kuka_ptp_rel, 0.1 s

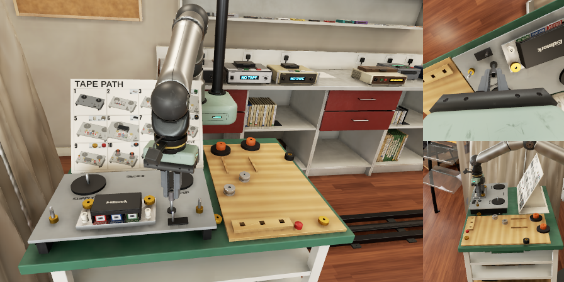R joints 3 56 -11 61 10 64 5, 707 -97 106, 0 0 -100, -31 -95 0, 14. Torso joints 577. Base. Camera 1234 -108 509, -88 17 -45, 16 99 5

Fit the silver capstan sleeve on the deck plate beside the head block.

PTP_REL {A1 0.01, A2 0.27, A3 0.03, A4 -0.09, A5 0.02, A6 -0.17, A7 0.02}
GRIP(6.8)
